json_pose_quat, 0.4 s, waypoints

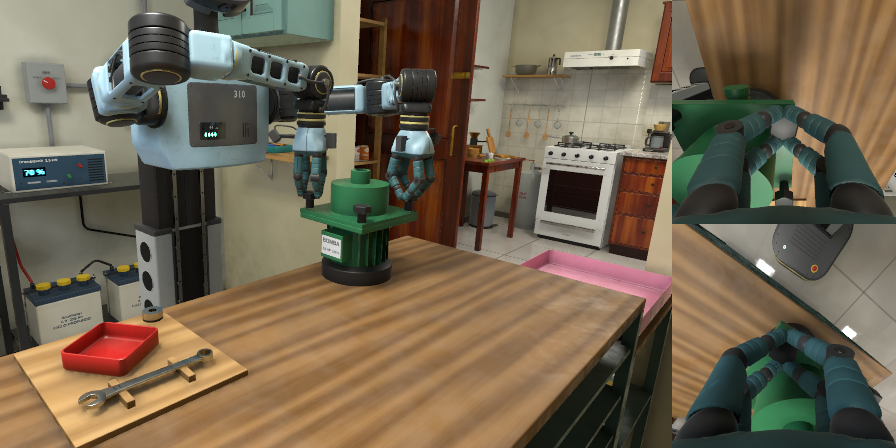R 386 19 1064, 0 0 -100, -52 86 0, 0, tips 20 -3 129, 19 9 130, -19 5 130, -19 -9 130. L 546 157 1064, 0 0 -100, 100 -8 0, 0, tips 20 7 129, 19 -8 130, -19 -8 130, -19 6 130. Base. Camera 1072 -701 1253, -63 74 -25, 76 65 3
{"right": {"position": [0.386, 0.019, 1.064], "rotation": [0.001, -0.268, 0.963, 0.000], "gripper": 0.000, "thumb": [0.020, -0.003, 0.129], "index": [0.019, 0.009, 0.130], "middle": [-0.019, 0.005, 0.130], "ring": [-0.019, -0.009, 0.130]}, "left": {"position": [0.546, 0.157, 1.064], "rotation": [0.001, 0.736, 0.677, 0.000], "gripper": 0.000, "thumb": [0.020, 0.007, 0.129], "index": [0.019, -0.008, 0.130], "middle": [-0.019, -0.008, 0.130], "ring": [-0.019, 0.006, 0.130]}, "base": [0.000, 0.000, 0.000]}

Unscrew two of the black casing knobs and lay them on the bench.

{"right": {"position": [0.385, 0.019, 1.065], "rotation": [-0.001, -0.745, 0.667, 0.002], "thumb": [0.019, 0.013, 0.120], "index": [0.019, -0.019, 0.112], "middle": [-0.019, -0.021, 0.111], "ring": [-0.019, 0.020, 0.112]}, "left": {"position": [0.544, 0.157, 1.065], "rotation": [0.001, 0.253, 0.967, 0.000], "thumb": [0.019, -0.010, 0.120], "index": [0.019, 0.022, 0.111], "middle": [-0.019, 0.019, 0.113], "ring": [-0.019, -0.023, 0.111]}}
